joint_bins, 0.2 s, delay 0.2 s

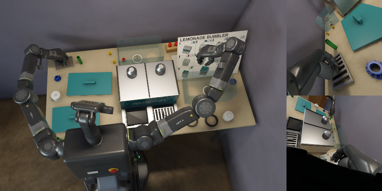R joints 155 68 -107 42 116 -114 -69, 440 -592 302, -4 -6 -100, 57 82 -7, 14, tips 15 32 124, 21 61 125, 4 62 125, -13 62 121, -28 64 109. L joints 102 31 -87 37 128 -74 -85, 709 246 27, 11 -7 -99, -15 99 -8, 4, tips 16 -39 122, 21 -57 124, 4 -59 124, -12 -55 122, -28 -57 109. Torso joints 111. Base. Camera -109 -192 1343, 36 -5 -93, -12 -99 1

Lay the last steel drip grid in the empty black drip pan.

128 128 128 128 128 128 128 38 128 128 128 128 128 128 128 128 128 128 128 128 128 128 128 131 129 129 130 127 126 131 0 128 127 128 128 128 128 128 128 128 128 128 128 128 128 128 128 128 128 128
